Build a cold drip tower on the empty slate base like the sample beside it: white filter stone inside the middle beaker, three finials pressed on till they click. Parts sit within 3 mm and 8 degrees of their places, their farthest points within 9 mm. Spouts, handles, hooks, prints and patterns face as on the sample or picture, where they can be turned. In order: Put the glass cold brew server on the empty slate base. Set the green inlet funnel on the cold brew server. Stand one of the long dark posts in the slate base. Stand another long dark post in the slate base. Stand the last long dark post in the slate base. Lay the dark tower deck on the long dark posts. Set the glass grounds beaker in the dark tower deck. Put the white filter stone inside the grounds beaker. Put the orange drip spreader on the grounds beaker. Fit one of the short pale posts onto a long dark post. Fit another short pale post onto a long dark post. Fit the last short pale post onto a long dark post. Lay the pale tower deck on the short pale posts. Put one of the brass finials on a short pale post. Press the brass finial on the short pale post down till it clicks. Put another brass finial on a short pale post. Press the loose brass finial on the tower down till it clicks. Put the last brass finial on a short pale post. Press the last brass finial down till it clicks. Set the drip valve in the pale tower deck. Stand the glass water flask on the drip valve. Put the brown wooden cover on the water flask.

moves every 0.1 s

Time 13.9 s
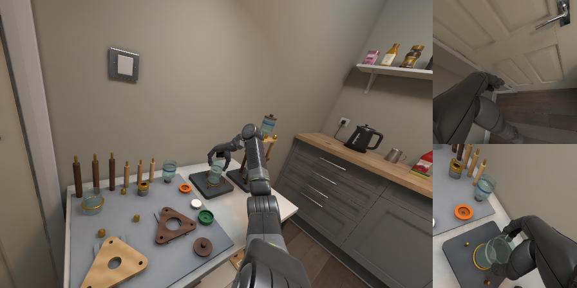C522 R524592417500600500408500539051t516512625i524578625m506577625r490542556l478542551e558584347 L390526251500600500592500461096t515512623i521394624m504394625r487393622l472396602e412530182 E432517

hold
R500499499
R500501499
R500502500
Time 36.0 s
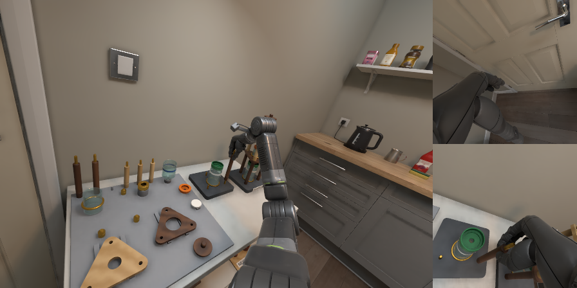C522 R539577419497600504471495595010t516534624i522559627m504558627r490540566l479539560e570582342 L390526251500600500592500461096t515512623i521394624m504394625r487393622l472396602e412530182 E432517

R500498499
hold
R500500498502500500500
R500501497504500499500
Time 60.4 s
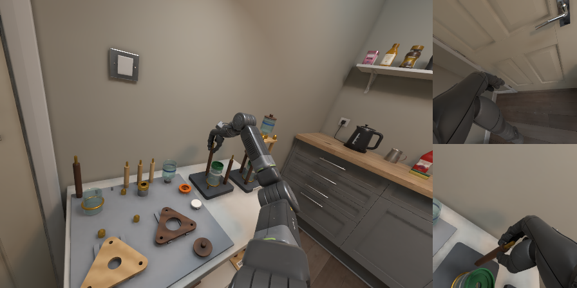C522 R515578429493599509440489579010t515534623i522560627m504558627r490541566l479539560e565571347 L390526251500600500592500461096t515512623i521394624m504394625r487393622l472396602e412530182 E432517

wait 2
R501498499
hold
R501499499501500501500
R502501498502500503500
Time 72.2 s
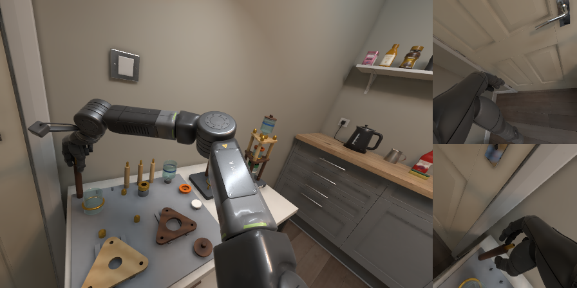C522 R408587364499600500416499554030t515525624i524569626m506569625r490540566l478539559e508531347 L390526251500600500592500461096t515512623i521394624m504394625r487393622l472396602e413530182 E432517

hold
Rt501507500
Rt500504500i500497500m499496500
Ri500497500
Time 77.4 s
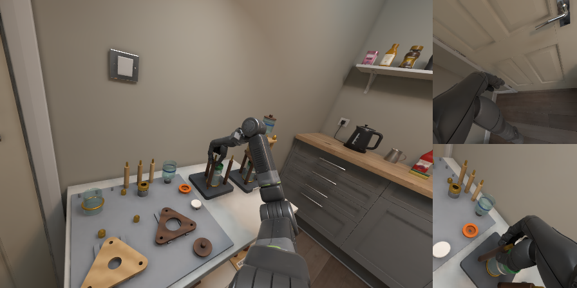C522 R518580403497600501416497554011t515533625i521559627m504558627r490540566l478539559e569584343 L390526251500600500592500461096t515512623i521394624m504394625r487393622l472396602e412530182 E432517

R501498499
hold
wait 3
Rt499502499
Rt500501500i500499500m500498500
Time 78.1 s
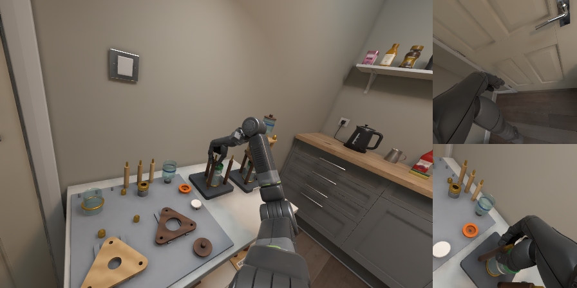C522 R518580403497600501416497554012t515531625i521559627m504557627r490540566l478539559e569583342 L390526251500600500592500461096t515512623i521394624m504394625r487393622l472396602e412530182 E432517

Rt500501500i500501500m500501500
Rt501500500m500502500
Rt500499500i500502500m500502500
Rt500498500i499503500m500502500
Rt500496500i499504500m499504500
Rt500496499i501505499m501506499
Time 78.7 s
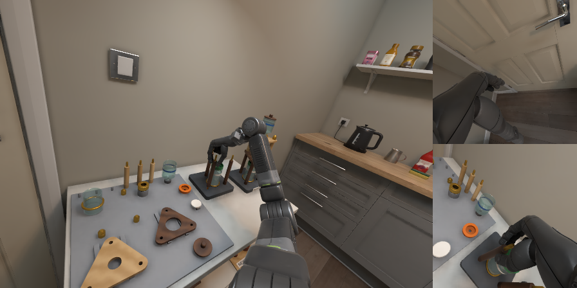C522 R518580403497600501416497554019t516528626i521563627m504562627r490540566l478539559e569583342 L390526251500600500592500461096t515512623i521394624m504394625r487393622l472396602e412530182 E432517

Rt500499499i502503499m502504498
Rt499501499i502501499
hold
R500495499500500499500i501499500
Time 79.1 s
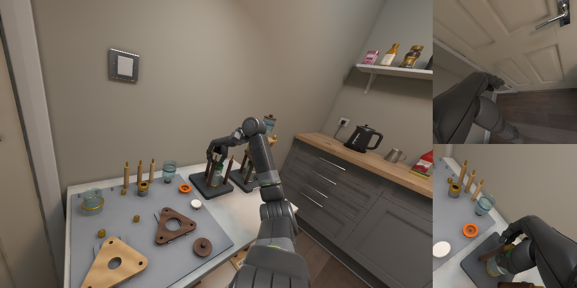C522 R518580403497600501416497554022t515528624i523565625m506565626r490540566l478539559e569583342 L390526251500600500592500461096t515512623i521394624m504394625r487393622l472396602e412530182 E432517

R501490500500500498500t500501500
R501487500500500498500
R501488499500500498500
R500492499
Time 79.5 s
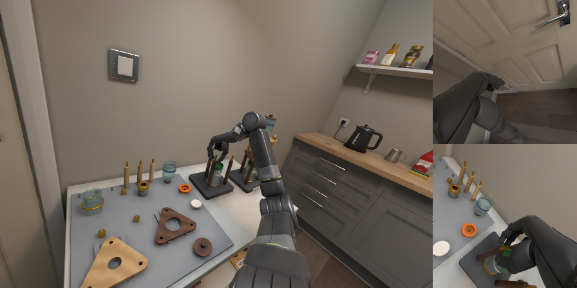C522 R518576404500600500416500554021t515529624i524564626m506565626r490540566l478539559e568580344 L390526251500600500592500461096t515512623i521394624m504394625r487393622l472396602e412530182 E432517

hold
hold
Rt500501500i500498500m500498500
R501498498t500505500i500494500m500495500
Rt500505500m500495500
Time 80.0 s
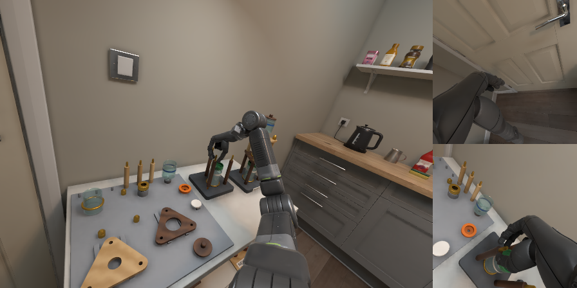C522 R518575404500600500416500554015t515532625i524561626m506562626r490540566l478539559e568579344 L390526251500600500592500461096t515512623i521394624m504394625r487393622l472396602e412530182 E432517

Rt500505500i500494500m500494500
Rt500501499i500498499m500499499
Rt500506498i500496498m500497498r500500499l501500499
Rt500502500i500499500m500498500r499500500l501500500
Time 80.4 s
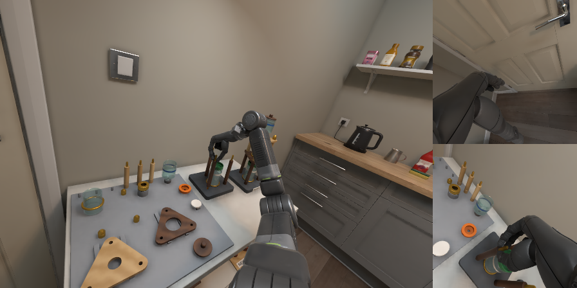C522 R518575404500600500416500554005t515537623i524556624m506558624r490540566l479539559e568579344 L390526251500600500592500461096t515512623i521394624m504394625r487393622l472396602e412530182 E432517

R501500499t500504499i500498500m500497500r500500499
R501503499t501509497i499495499m500495498r500500497l500500498
R501505499t502515495i498492497m500493497
R501506499m500495498r500500497l501500497
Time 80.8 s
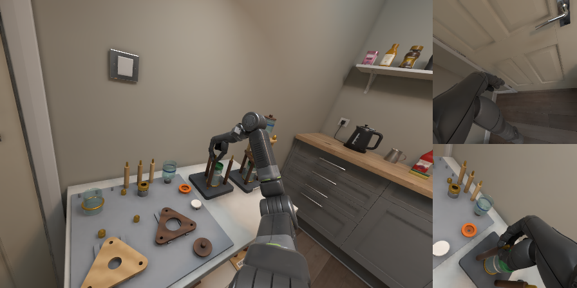C522 R518576404500600501416500554000t515540623i524555625m506553623r490540563l479540557e568580344 L390526251500600500592500461096t515512623i521394624m504394625r487393622l472396602e412530182 E432517

R501507500t502512496i498492497m500497499r500500497l501500498
R502508500t501509497i499492498m500499500l501500498
R503509499t501506498i499493498m500500501r500500497l500500498
R503510499t500504499i499494498m500501501l500500498
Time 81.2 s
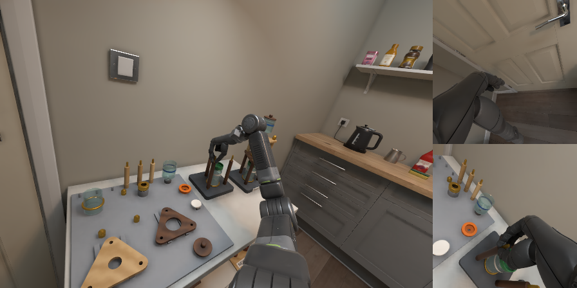C522 R518578404500600501416499554000t515541623i524555626m506552623r490540560l479540554e568581344 L390526251500600500592500461096t515512623i521394624m504394625r487393622l472396602e412530183 E432517

R502510499t500502499i498496498m500502501r500501497l500500498
R502510499t500501500i499497499m500503502l500501498
R502510498t500499500m501504502r500502499l500501499
R502510499i499498499m500503501r499502501l500501501
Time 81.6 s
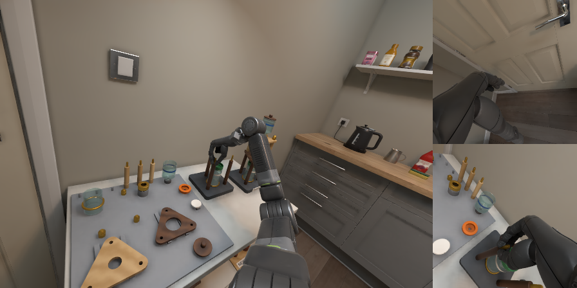C522 R519580404500600501416499554000t515539623i524554625m506552622r490541558l479541552e568583343 L390526251500600500592500461096t515512623i521394624m504394625r487393622l472396602e412530183 E432517

R502512499m500503502r499501502l500500502
R502514499t500501500
R501499500500500500500t501506498i499497499m500502502
R502499500499500499500t501511496i499494498m500500501r500500499l501500499
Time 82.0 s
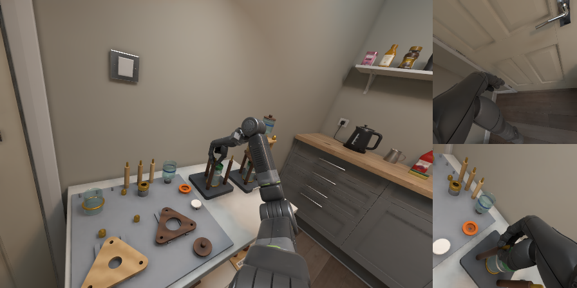C522 R519580404499600502416499554000t515539623i523555625m506552623r490542560l478541554e568583343 L390527251500600500592500461096t515512623i521394624m504394625r487393622l472396602e412530183 E432517

Rr500501498l500501498
R501501498r500501497
Rt501509497l500501498
Rr500501498
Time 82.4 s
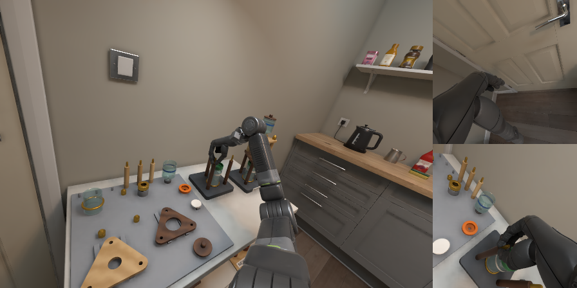C522 R519580404500600501416499554000t515540623i524555625m505552623r490543557l478542552e568583343 L390526251500600500592500461096t515512623i521394624m504394625r487393622l472396602e412530182 E432517

R501501499499501499500t501507498i499495498
R501499499t500502499i500498499r500500501l500500501
Rt500499500i500501500m500501500
R501498498t500498500m500502500
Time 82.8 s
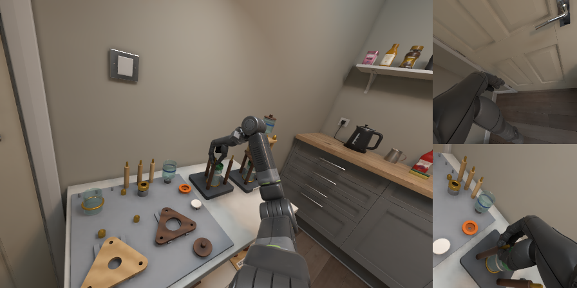C522 R519580404500600500416500555000t516539623i524556625m505552623r490543557l478542552e568583343 L390526251500600500592500461096t515512623i521394624m504394625r487393622l472396602e412530182 E432517

Rt500498500i500503500m500503500
Rt500498500i500503500m500503500
R501498499t500494500i500508500m500508501r500499501l500499501
R500492499t500487501i501515500m500516502r500500503
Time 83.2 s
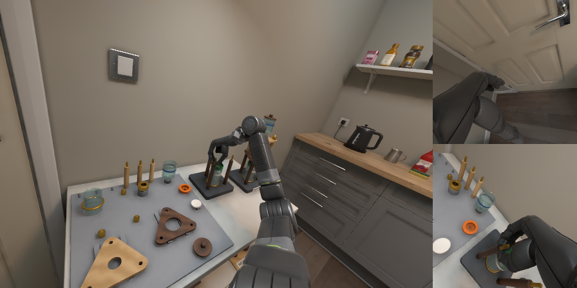C522 R519580404501600500416500555011t515535623i524562625m505559623r490542558l478541553e568583343 L390526251500600500592500461096t515512623i521394624m504394625r487393622l472396602e412530182 E432517

R500484499t500482501i499518500m500519502r500498506l501498503
R499477497t500480501i499517500m501519501l501499503
R497478494500501500500t500482501i499514501m501516501r500500502l501498503
R489492483500503500500t500489500r500500502l501499503
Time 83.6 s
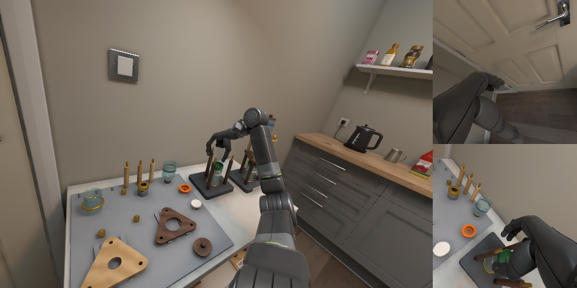C522 R518572402501600500417500556056t515512625i524583626m506582625r490541563l478539557e567578345 L390526251500600500592500461096t515512623i521394624m504394625r487393622l472396602e412530182 E432517

R480510472500505500500i500504500r500500502
R474523466500506500500
R472528464500507501500r500500501l500500502
R473529465500507501500e508521487
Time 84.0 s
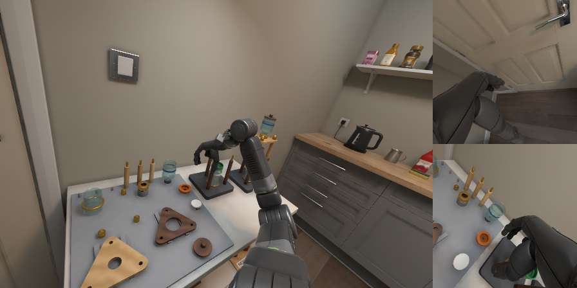C522 R507582388500600501422500563061t515509624i524585625m506585626r490541565l479539559e569587341 L390526251500600500592500461096t515512623i521394624m504394625r487393622l472396602e412530182 E432517

R473530464499507501500
R473531464499507500500
R474531465500507501500
R474531466500507501500
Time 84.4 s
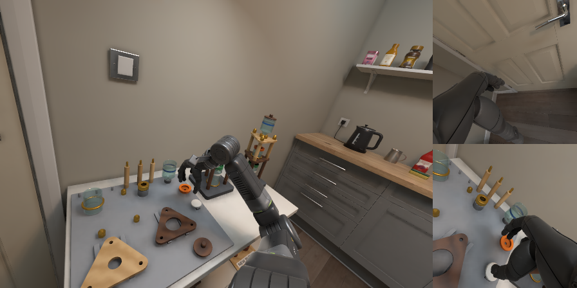C522 R496595374500600501429500571061t515509624i524585625m506585626r490541566l479539560e571593336 L390526251500600500592500461096t515512623i521394624m504394625r487393622l472396602e412530182 E432517

R475530467500507501500
R476528469500506500500
R480524473500505500500
R485517480500504501500
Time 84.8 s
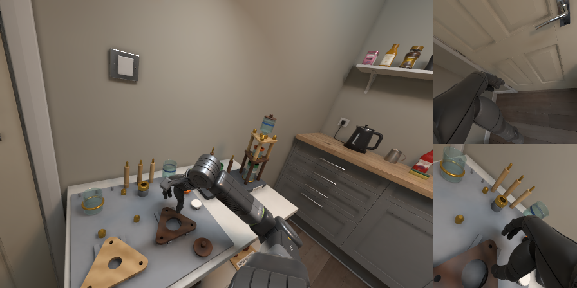C522 R486607362500600501435499576061t515509624i524585625m506585626r490541566l479539560e571595335 L390526251500600500592500461096t515512623i521394624m504394625r487393622l472396602e413530182 E432517

R491511487499503501500
R496504493
R499500497
hold
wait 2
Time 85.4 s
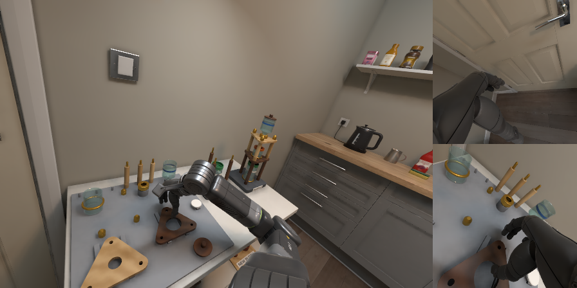C522 R484609360499600500437500578061t515509624i524585625m506585626r490541566l479539560e571595336 L390526251500600500592500461096t515512623i521394624m504394625r487393622l472396602e412530182 E432517

R500506499
R500512500501500499500
R501514500
R501511500e504501496
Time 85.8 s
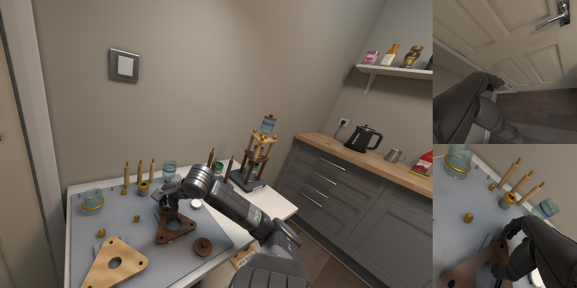C522 R484613360500600500437500578061t515509624i524585625m506585626r490541566l479539560e572597334 L390526251500600500592500461096t515512623i521394624m504394625r487393622l472396602e412530182 E432517

R500506499
R500501499
hold
hold
Rt501510500i497493500m498493500
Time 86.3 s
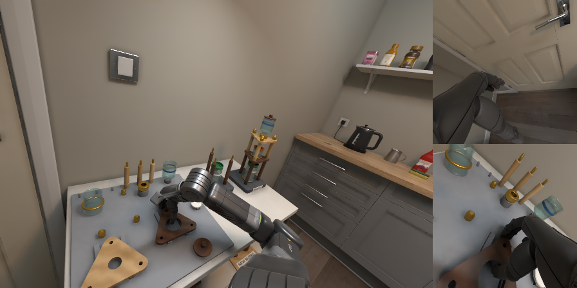C522 R484616361500600501437500578061t515509624i524585625m506585626r490541566l479539560e572597334 L390526251500600500592500461096t515512623i521394624m504394625r487393622l472396602e412530182 E432517

Rt502515500i498488500m497489500
Ri498489500m498489500
Rt501510500i499489500m499490500
Rt501515499i499489500m500489499
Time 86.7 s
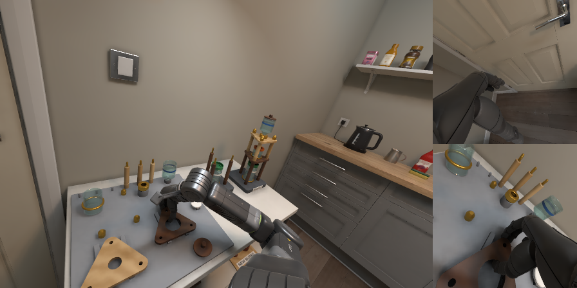C522 R484615361500600501437500578045t517516625i521577626m504576626r490541566l479539560e572597334 L390526251500600500592500461096t515512623i521394624m504394625r487393622l472396602e412530182 E432517

Rt502521498i500488499m500488498
Rt502528496
Rt502531494m501490498
Rt502532494
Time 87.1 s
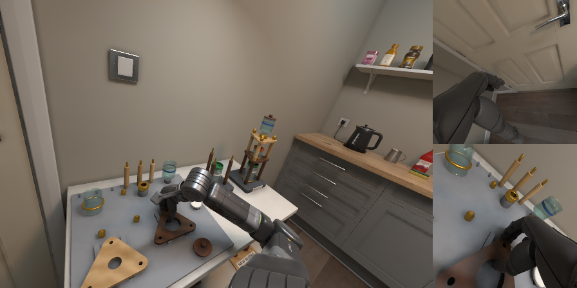C522 R484615361500600501437500578043t517518626i522577627m503575627r490541566l479539560e572597334 L390526251500600500592500461096t515512623i521394624m504394625r487393622l472396602e412530183 E432517

Rt501531493
hold
hold
R500491500
R501481500
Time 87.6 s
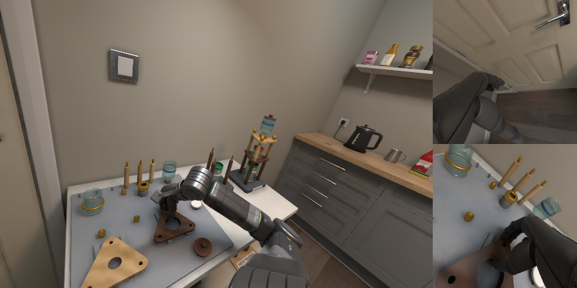C522 R484613361500600501437500578043t518519626i522578627m503576628r490541566l479539560e572596334 L390526251500600500592500461096t515512623i521394624m504394625r487393622l472396602e412530183 E432517

R503469504
R506460509
R509456517500499500500
R512456524
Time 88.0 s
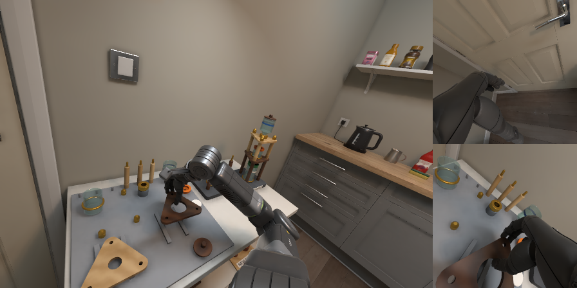C522 R487597366500600501436500577043t518519626i522578627m503576628r490541566l479539560e569591339 L390526251500600500592500461096t515512623i521394624m504394625r487393622l472396602e412530182 E432517

R515458529500499500500
R517461532
R518464534500499500500
R518466536
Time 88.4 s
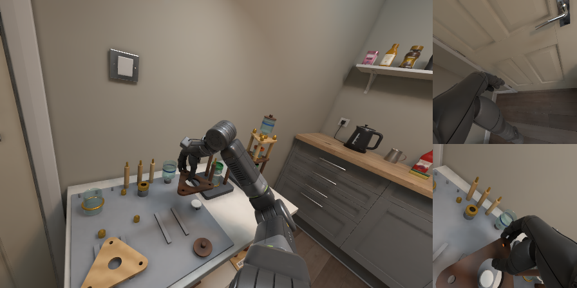C522 R494582380500600500435500576043t518519626i522578627m503576628r490541566l479539560e566585343 L390526251500600500592500461096t515512623i521394624m504394625r487393622l472396602e412530182 E432517

R519468538501499500500
R520470540
R520473540501499500500
R521475541
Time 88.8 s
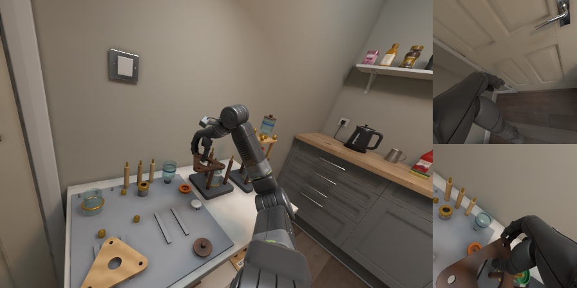C522 R502570398500600500434500575043t518519626i522578627m503576628r490541566l479539560e564577347 L390526251500600500592500461096t515512623i521394624m504394625r487393622l472396602e412530182 E432517

R522478542501499499500
R522481543
R522485545501499500500
R522491545
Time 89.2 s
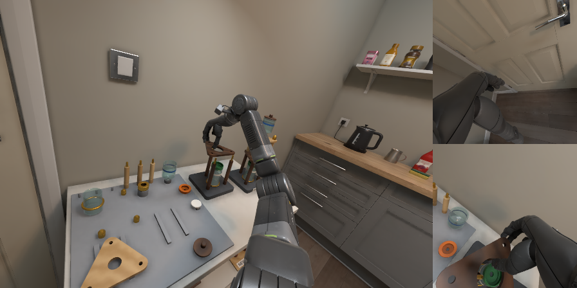C522 R511564416500600500433500574043t518519626i522578627m503576628r490541566l479539560e562565349 L390526251500600500592500461096t515512623i521394624m504394625r487393622l472396602e412530182 E432517

R520502538
R516511530501500499500
R509516517
R503514506
